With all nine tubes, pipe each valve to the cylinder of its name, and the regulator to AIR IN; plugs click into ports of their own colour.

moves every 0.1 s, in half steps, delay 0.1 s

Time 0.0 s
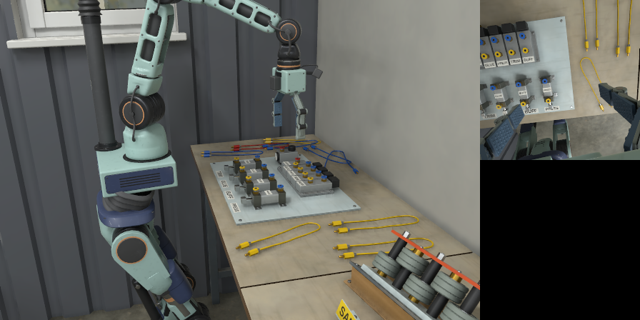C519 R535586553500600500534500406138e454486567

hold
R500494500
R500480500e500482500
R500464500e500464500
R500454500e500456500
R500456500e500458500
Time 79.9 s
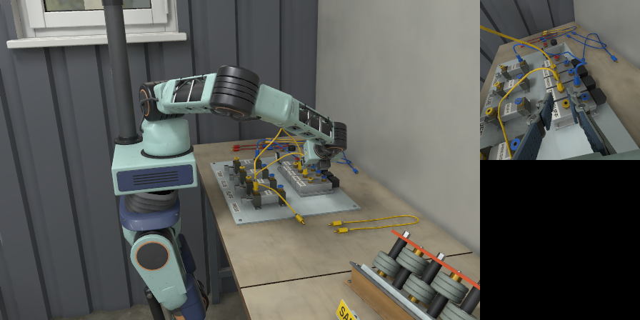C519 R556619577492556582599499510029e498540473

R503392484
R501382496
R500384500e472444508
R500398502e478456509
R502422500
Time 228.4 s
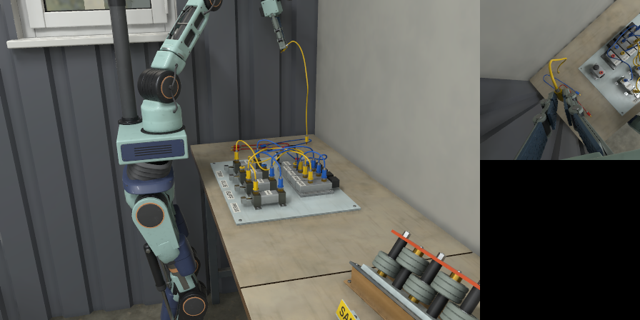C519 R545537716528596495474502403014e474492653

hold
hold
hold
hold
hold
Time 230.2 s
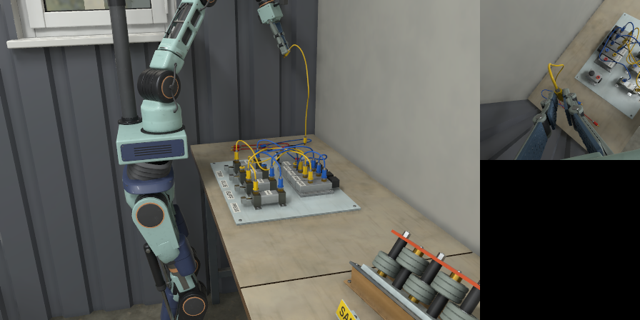C519 R547543709538591482451503413014e470489651

R475582441499578496500
R466578434504580501500
R459568429506580503500
R454556418502580502500
R453544414496578499500
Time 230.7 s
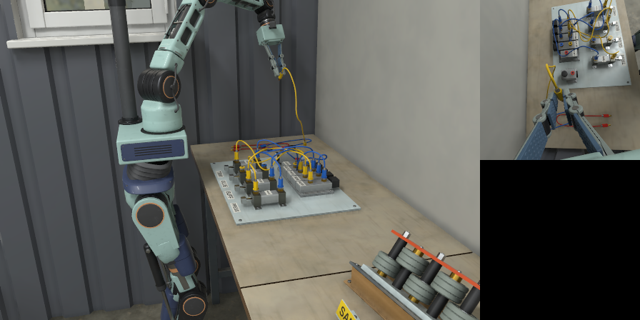C519 R539564691518590461406504467014e469490654

R451542411484572497500
R453542414472566500500
R455546416465560506500
R458548418462556510500
R459550412461556514500
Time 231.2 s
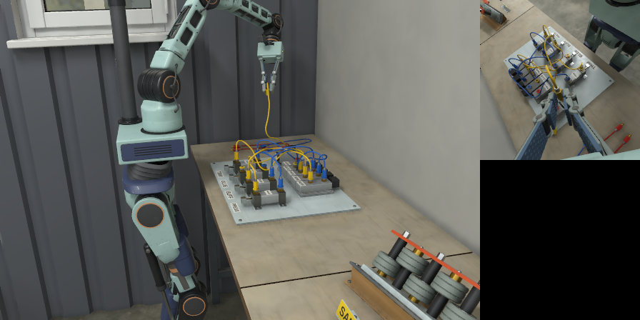C519 R526576668486580441404504528014e471492655

R461548415465554517500
R465548415469550517500
R465552413473546518500
R463562413481536515500e539540506
R463572415488522510500
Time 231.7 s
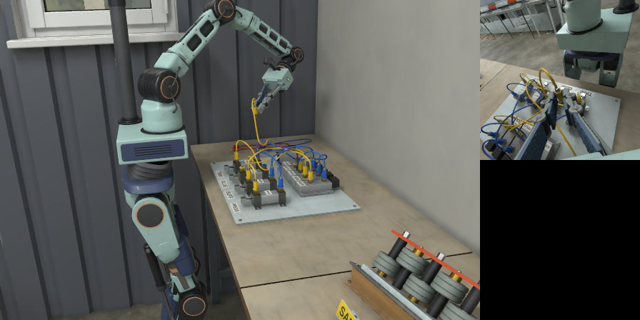C519 R516590644446555437427505568014e485504658

R464584423495510505500
R468596432
R474600447
R480590460500498498500
R484562459
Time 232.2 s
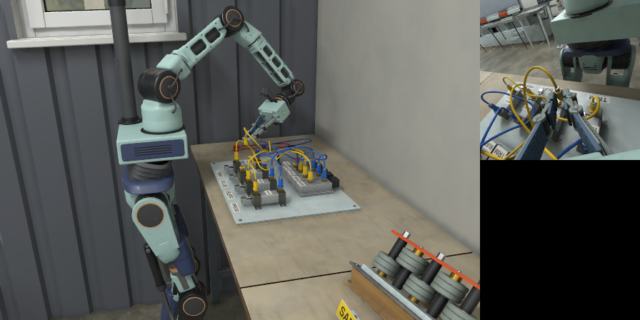C519 R508614626439550439431505573014e492513660

R485534453
R485512453
R486502461
R491498478
hold
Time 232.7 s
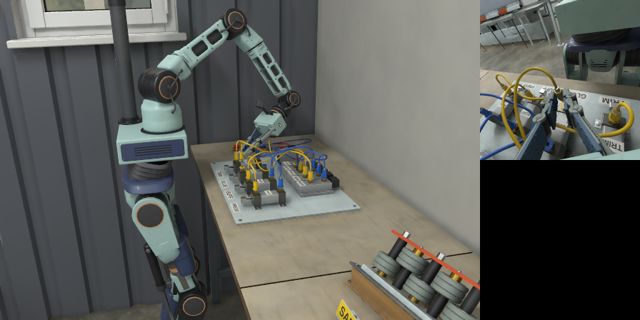C519 R504621615440551439431505572014e494515659

hold
R502500500
hold
hold
R504512503500500502500
R505522505497500504500
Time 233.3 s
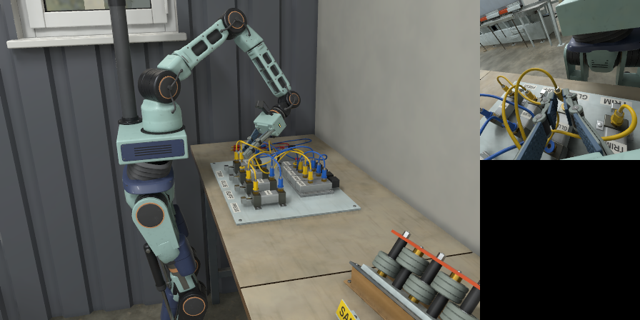C519 R504621615440551439431505572014e494515659

R504522503
R502518500
R500514500
R500514500
R500516500
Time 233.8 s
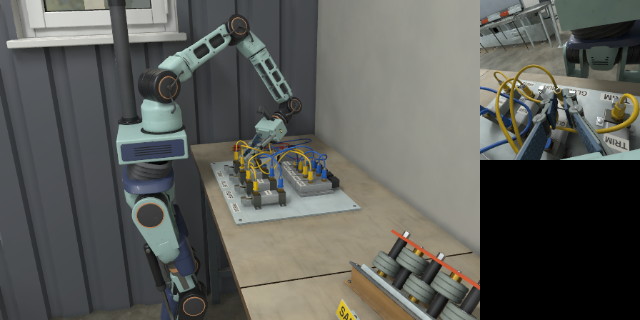C519 R505626615439549438431505572014e497521660

R502518500502500498500
R502524500505500497500
R502526500505500495500
R502530500507498493500
R504534501508498491500
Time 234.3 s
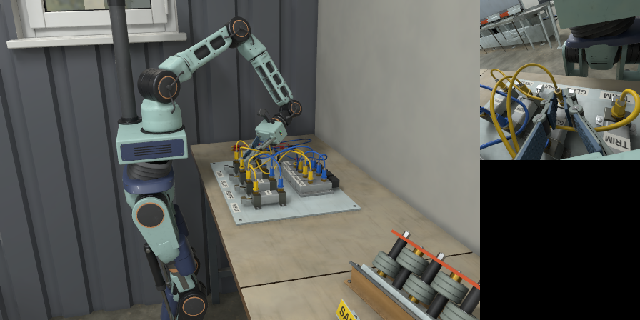C519 R504628615438548438431505573014e498523661

R504532501
R504526501
R504518501505498495500
R504508501505498497500
R504502501502500498500
